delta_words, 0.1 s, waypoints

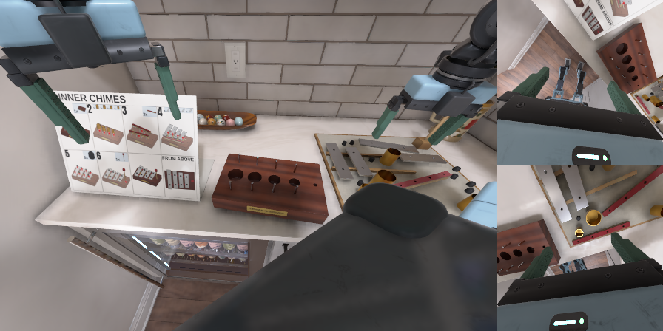R 363 220 319, 1 100 7, 98 0 -20, 110. L -166 120 211, 0 100 0, 86 0 51, 110. Base. Camera 440, 0 71 71, 100 0 0

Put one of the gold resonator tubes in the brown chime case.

R right 20 down 20 away 10 cw 2 L down 1 tipaway 0 B500500500
